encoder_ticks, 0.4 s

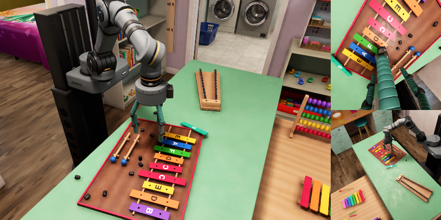R joints 33 -7 27 88 -21 76 -50, 541 -255 105, 0 0 -100, 4 -100 0, 99. Torso joints 701. Base. Camera 877 -822 665, -36 73 -58, 89 46 2
2422,1971,2357,3051,1805,2916,1480,99,701,0,0,2048

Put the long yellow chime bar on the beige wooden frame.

2343,1941,2412,3050,1830,2842,1567,47,701,0,0,2048
